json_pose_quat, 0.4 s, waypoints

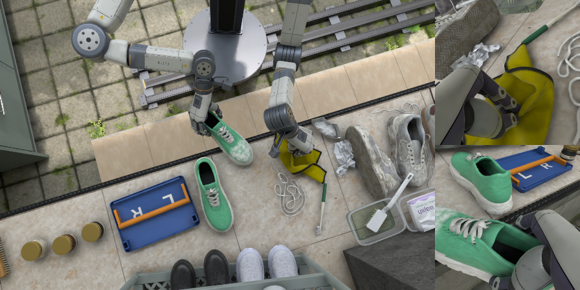R 544 -30 41, 28 42 -86, 83 -55 0, 57, tips 15 13 124, 21 85 126, 4 85 125, -12 83 121, -27 83 109. L 625 260 18, 18 0 -98, -27 -96 -5, 0, tips 16 -38 125, 25 -49 125, 7 -50 125, -9 -41 57, -21 -40 52. Base. Camera 752 -11 1066, -13 0 -99, -5 100 0
{"right": {"position": [0.544, -0.030, 0.041], "rotation": [0.123, -0.850, -0.457, -0.229], "gripper": 0.057, "thumb": [0.015, 0.013, 0.124], "index": [0.021, 0.085, 0.126], "middle": [0.004, 0.085, 0.125], "ring": [-0.012, 0.083, 0.121], "little": [-0.027, 0.083, 0.109]}, "left": {"position": [0.625, 0.260, 0.018], "rotation": [0.014, -0.986, 0.136, -0.091], "gripper": 0.000, "thumb": [0.016, -0.038, 0.125], "index": [0.025, -0.049, 0.125], "middle": [0.007, -0.050, 0.125], "ring": [-0.009, -0.041, 0.057], "little": [-0.021, -0.040, 0.052]}, "base": [0.000, 0.000, 0.000]}

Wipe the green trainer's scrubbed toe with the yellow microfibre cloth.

{"right": {"position": [0.545, -0.029, 0.041], "rotation": [0.123, -0.850, -0.459, -0.228], "gripper": 0.042, "thumb": [0.015, 0.041, 0.118], "index": [0.021, 0.071, 0.125], "middle": [0.005, 0.076, 0.123], "ring": [-0.012, 0.078, 0.120]}, "left": {"position": [0.624, 0.260, 0.055], "rotation": [0.014, -0.987, 0.137, -0.089], "thumb": [0.019, -0.071, 0.108], "index": [0.018, -0.033, 0.118], "middle": [0.004, -0.036, 0.116], "ring": [-0.010, -0.042, 0.056], "little": [-0.021, -0.042, 0.051]}}
